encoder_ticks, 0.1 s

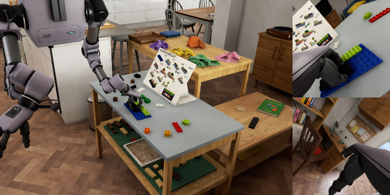R joints 42 5 84 139 93 -141, 662 -346 340, 5 -28 -96, 52 -81 27, 96, tips 15 -12 123, 26 105 124, 5 106 125, -16 106 122, -40 102 103. L joints -41 3 107 -39 -67 101, 149 388 25, 0 0 -100, -11 -99 0, 26, tips 14 -25 124, 22 -65 124, 5 -65 124, -12 -43 55, -28 -40 51. Torso joints 615. Base. Camera 1435 -353 869, -75 48 -46, 54 84 1
2521,2105,3006,3631,3108,443,96,15,-12,123,26,105,124,5,106,125,-16,106,122,-40,102,103,1579,2078,3261,1610,1283,3202,26,14,-25,124,22,-65,124,5,-65,124,-12,-43,55,-28,-40,51,615,0,0,2048

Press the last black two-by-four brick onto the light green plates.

2522,2106,3007,3632,3110,441,96,15,-12,123,26,105,124,5,106,125,-16,106,122,-40,102,103,1579,2078,3258,1612,1285,3201,26,14,-24,124,22,-66,124,5,-66,124,-12,-43,55,-28,-40,51,614,0,0,2048
